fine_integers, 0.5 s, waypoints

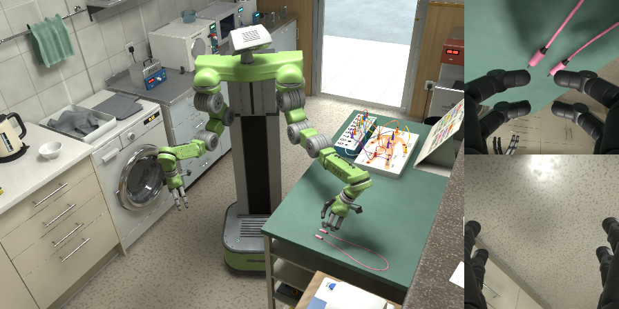R 396 -342 818, -2 3 -100, 87 48 0, 126, tips 18 -74 147, 18 74 147, -18 74 147, -18 -74 147. L 603 335 861, 0 -47 -88, 100 -1 0, 22, tips 19 19 131, 18 -19 131, -18 -19 131, -18 19 131. Base. Camera 1860 191 2111, -81 -14 -57, -10 99 -9
39587,-34210,81777,-15789,-26781,-288,12610,1842,-7388,14665,1842,7371,14671,-1842,7371,14670,-1842,-7372,14670,60296,33489,86138,19589,19390,-4841,2161,1886,1884,13066,1842,-1876,13079,-1842,-1890,13053,-1842,1888,13054,0,0,0

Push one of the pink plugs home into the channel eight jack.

39641,-34175,81762,-15786,-26783,-285,12610,1842,-7381,14669,1842,7362,14675,-1842,7362,14675,-1842,-7362,14675,60424,33572,85920,19535,19509,-4743,2142,1885,1878,13066,1842,-1901,13091,-1842,-1898,13110,-1842,1938,13093,14,-26,-2
